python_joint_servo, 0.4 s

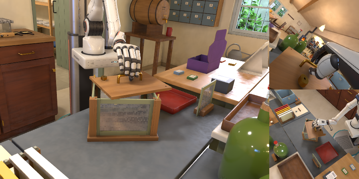R joints 2 17 133 28 -55 3, 703 -45 956, 61 -17 -77, 77 -9 63, 26, tips 21 43 176, 30 90 178, 6 91 178, -18 91 173, -39 94 155. Torso joints 496. Base. Camera 1534 -537 1282, -79 48 -38, 49 87 8
arm.servo_j([0.028, 0.294, 2.326, 0.480, -0.957, 0.056])
arm.gripper.move(0.026)
arm.move_thumb(0.021, 0.043, 0.176)
arm.move_index(0.030, 0.090, 0.178)
arm.move_middle(0.006, 0.091, 0.178)
arm.move_ring(-0.018, 0.091, 0.173)
arm.move_little(-0.039, 0.094, 0.155)
torso.move(0.496)
base.move(0.000, 0.000, 0.000)

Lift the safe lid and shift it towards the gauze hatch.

arm.servo_j([0.026, 0.282, 2.337, 0.481, -0.953, 0.053])
arm.gripper.move(0.030)
arm.move_thumb(0.021, 0.040, 0.177)
arm.move_index(0.030, 0.090, 0.179)
arm.move_ring(-0.018, 0.092, 0.173)
